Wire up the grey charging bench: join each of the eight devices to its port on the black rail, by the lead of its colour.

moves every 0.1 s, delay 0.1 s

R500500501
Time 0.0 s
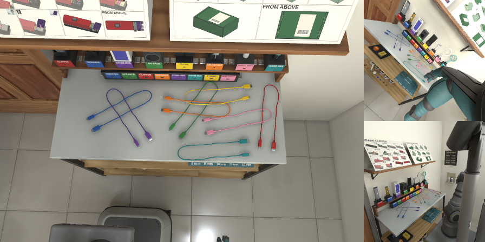C573 R526703218500600500504500600081t513490603i518589604m503590605e450666196

Rm500499500
Ri498500500m500484499
Ri496500500m500463488
Ri496500500m501453468
Ri497500500m502464463
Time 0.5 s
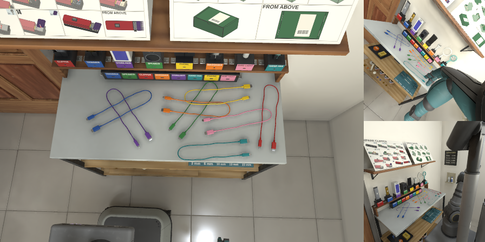C573 R526703218500600500504500600069t513490603i515589604m504553593e450666196

Rm501483472
hold
Rm500498494
Rm500500496
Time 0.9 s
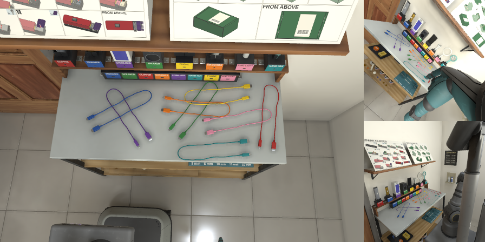C573 R526703218500600500504500600060t513489603i513589604m505536565e450666196

R500500501
R501504501497502501500
R503511500494505502500
R505519498489508503500
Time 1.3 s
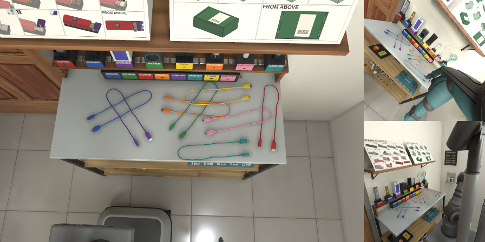C573 R526705218499600497507503600061t513489603i513589604m505537562e450666196

R506526496485511503500
R508532493481514502500
R509537491477517500500
R511539488474517497500
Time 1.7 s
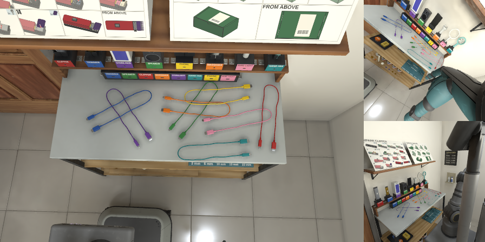C573 R529716214493597475524526594061t513489603i513589604m505537562e451665198

R513538486472517493500
R516535486471515487500
R519531489472512481500
R522526495475507476500e494497516
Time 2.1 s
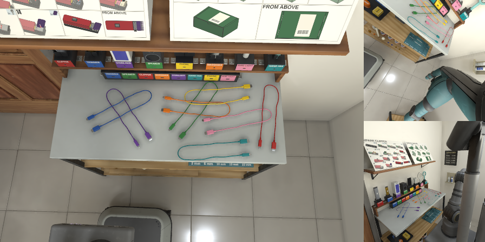C573 R535730208498582443547552572061t513489603i513589604m505537562e450665202

R524521506479500472500e493498517
R524517521485492470500e492498515
R519516539492483471500e491498513
R509518557499475475500e490497512
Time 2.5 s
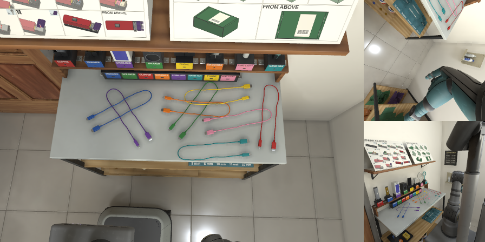C573 R545737213529563428561545565061t513489603i513589604m505537562e448664208

R493524573506467482500e489497511
R473533588513462492500
R450541605522459504500
R432541620529460517500e503503515
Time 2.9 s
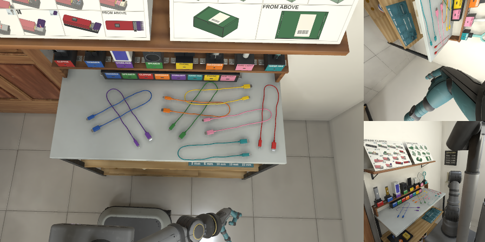C573 R538748246564566461530526592061t513489603i513589604m505537562e444663212

R420533625533465529500e512507523
R409526619530470540500e517510529
R402517603523474546500e518513533
R397512583513477549500e515515535
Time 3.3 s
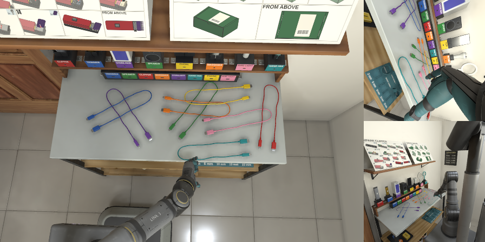C573 R504760292533594513486491599061t513489603i513589604m505537562e449666222

R395508560503478549500e511516535
R399506539494480547500e507517534
R407503521488481543500e503517533
R418502508483483537500e500517530
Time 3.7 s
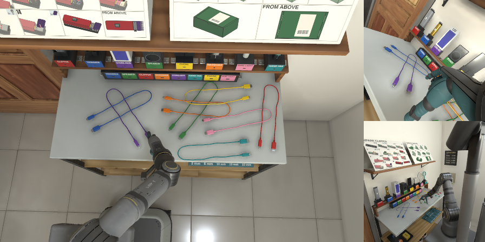C573 R463762308470595509470481593061t513489603i513589604m505537562e451672234

R430500499480484531500e498515527
R442499494480486525500e497514523
R454498491481488519500
R466498491484491514500
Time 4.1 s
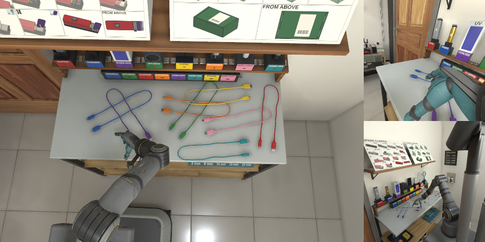C573 R439762305441577477457493590061t513489603i513589604m505537562e450677243

R477498493487493509500
R487499495492496506500
hold
hold
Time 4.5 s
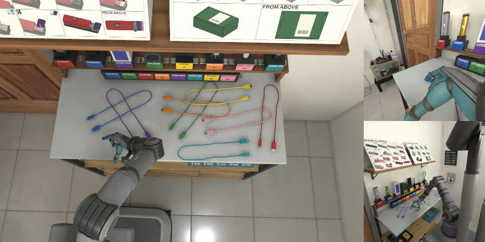C573 R432761303436568464451500587061t513489603i513589604m505537562e450679246

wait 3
R500498500
R500492500e498492501
R500483500e498483501
R500475501500499500500e499476501
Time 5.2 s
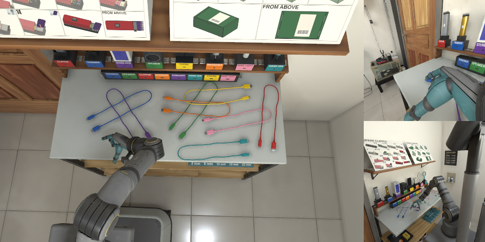C573 R432759303436568465452500587061t513489603i513589604m505537562e449676246

R500471501e499474499
R500471500e499474498
R500474500e499475499
R500481500e501478502
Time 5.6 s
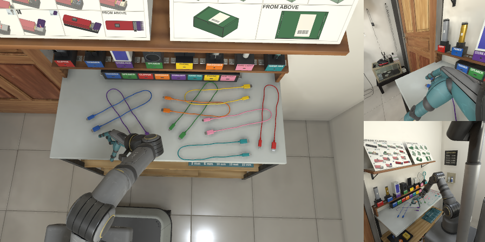C573 R432748303436568464451500587061t513489603i513589604m505537562e449667245

R500489500e502485503
hold
hold
hold
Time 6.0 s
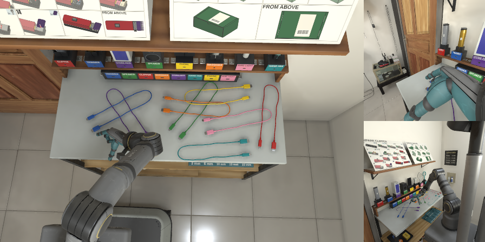C573 R432745303436568464451500587061t513489603i513589604m505537562e449663246

hold
hold
B502501500
B512505501
B526511502
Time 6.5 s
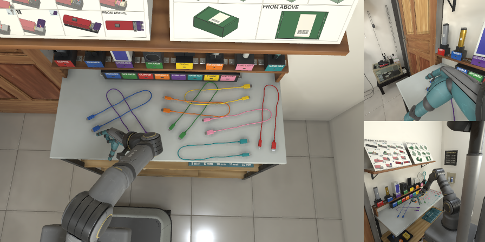C573 R432744303436568464451500587061t513489603i513589604m505537562e448663248

B539517503
B546521504
B548522504
B545520504
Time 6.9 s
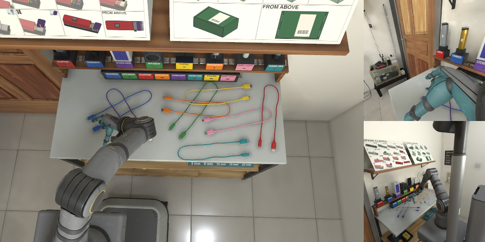C573 R424745321437568463450500587061t513489603i513589604m505537562e440663267

B536515503
B523510502
hold
hold
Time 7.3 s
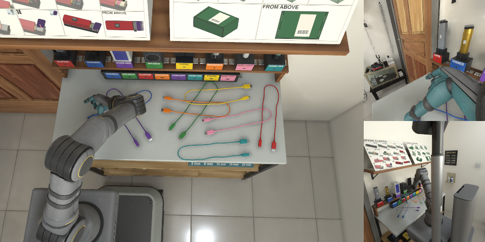C573 R417745335437568463449500586061t513489603i513589604m505537562e435663278

hold
hold
hold
hold
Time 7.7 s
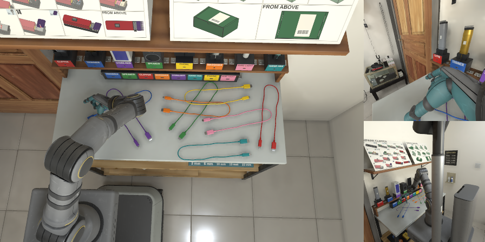C573 R417745334437568463449500586061t513489603i513589604m505537562e436663278

hold
R502514502t500504501i500497501
R505529504t500508501i500492501
R507545505t500511497i500489497
